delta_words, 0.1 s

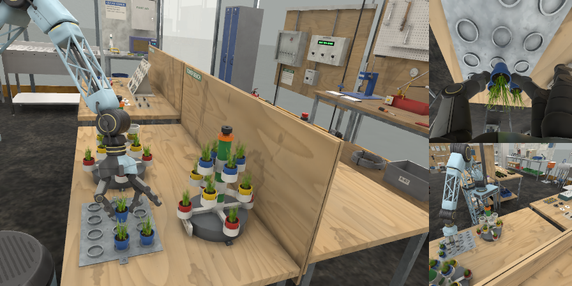R -245 564 767, 13 96 -24, 88 -1 47, 39, tips 0 -32 176, 30 113 167, 0 31 178, -30 114 166. Camera 1408, 4 37 93, 99 -10 0

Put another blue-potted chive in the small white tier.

R right 7 up 38 away 46 tipaway 0 close 15t500505499i500494504m500492498r500492505
